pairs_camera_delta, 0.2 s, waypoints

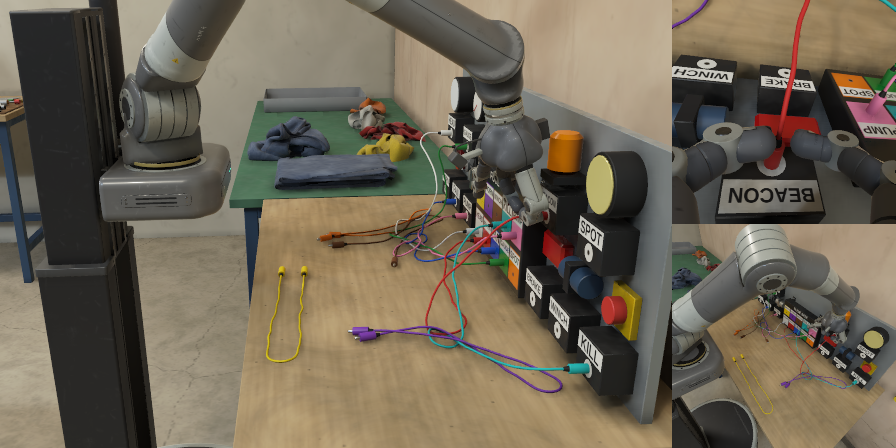R 311 -16 1147, 28 85 45, -20 -41 89, 10, tips 0 -18 158, 30 117 163, 0 15 159, -30 115 165. Base. Camera 573, -1 -95 -32

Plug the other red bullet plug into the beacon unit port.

position x=-14 y=-17 z=-3 rotation rx=+0.0 ry=+0.7 rz=+0.2 grip=+7 thumb thumb_x=+0 thumb_y=-3 thumb_z=+0 index index_x=+0 index_y=+7 index_z=-6 middle middle_x=+0 middle_y=+4 middle_z=+1 ring ring_x=+0 ring_y=+9 ring_z=-7 | base forward=+0 left=+0 turn_left=+0.0
